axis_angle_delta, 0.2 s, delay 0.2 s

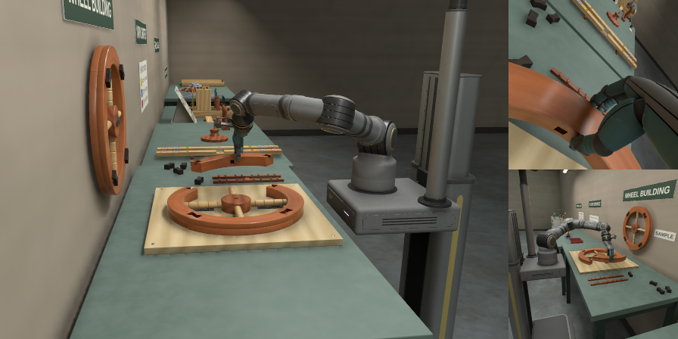R 459 -168 112, 0 0 -100, -11 -99 0, 39, tips 13 12 105, 19 63 105, 3 63 106. Base. Camera 610 1320 463, -13 -96 -26, -99 13 1

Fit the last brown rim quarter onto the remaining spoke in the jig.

position: 1.0 6.2 -5.7; rotation: 0.82 0.55 -0.14 0.3; gripper: 2.4; thumb: 0.2 3.0 -0.8; index: -0.1 -1.8 -0.5; middle: 0.0 -1.1 -0.3
base: 0.0 0.0 0.0
